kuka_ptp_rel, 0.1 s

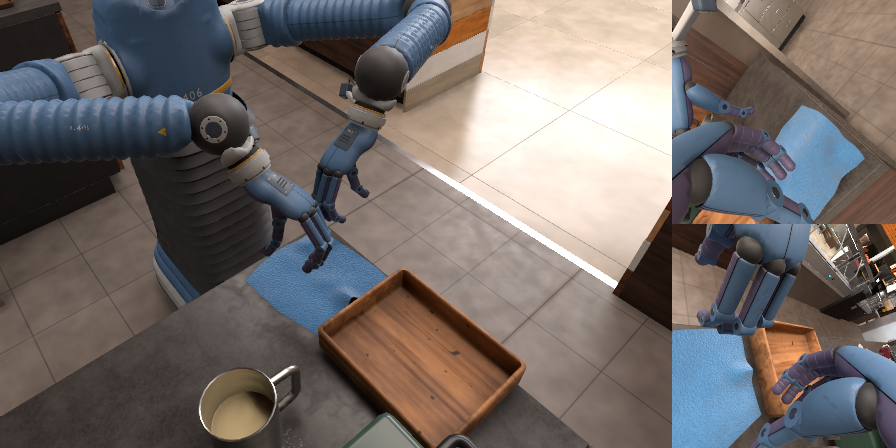R joints 130 42 -109 99 88 -59 22, 819 -183 1042, 10 -18 -98, 83 55 -2, 60, tips 15 5 143, 23 80 142, 6 80 142, -11 81 138. L joints 113 29 -87 90 111 -66 -31, 780 -19 1030, 13 6 -99, -3 100 6, 63, tips 15 -2 144, 23 -80 142, 6 -80 142, -11 -80 138. Torso joints 221. Camera 1292 -465 1651, -55 44 -71, 65 76 -2

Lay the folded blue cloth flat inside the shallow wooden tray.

R: PTP_REL {A1 -0.76, A2 0.17, A3 0.59, A4 -0.26, A5 0.58, A6 1.48, A7 -4.22}
R: GRIP(59.7)
L: PTP_REL {A1 0.12, A2 -0.02, A3 -0.22, A4 0.87, A5 -0.78, A6 0.67, A7 0.76}
L: GRIP(62.8)
